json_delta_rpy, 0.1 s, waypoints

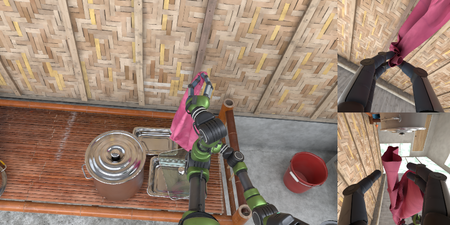R 685 166 373, -1 99 11, -100 0 -7, 56, tips 0 -37 146, 12 36 146, -12 36 147. L 619 229 953, 98 -14 17, 20 89 -41, 0, tips 0 6 146, 12 -7 148, -12 -6 147. Camera -176 384 1783, 60 -3 -80, 4 -100 7

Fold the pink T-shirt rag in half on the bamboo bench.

{"right": {"position": {"x": -0.4, "y": 13.7, "z": 0.5}, "grip": 0.32, "thumb": {"thumb_x": 0.0, "thumb_y": 8.0, "thumb_z": 0.0}, "index": {"index_x": 0.0, "index_y": -7.9, "index_z": 0.0}, "middle": {"middle_x": 0.0, "middle_y": -7.9, "middle_z": 0.0}}, "left": {"position": {"x": -0.2, "y": -0.8, "z": 0.5}, "rotation": {"roll": -0.1, "pitch": -0.1, "yaw": 0.9}, "grip": 0.01, "thumb": {"thumb_x": 0.0, "thumb_y": -31.3, "thumb_z": -20.6}, "index": {"index_x": 0.0, "index_y": 26.1, "index_z": -14.2}, "middle": {"middle_x": 0.0, "middle_y": 24.4, "middle_z": -13.9}}}
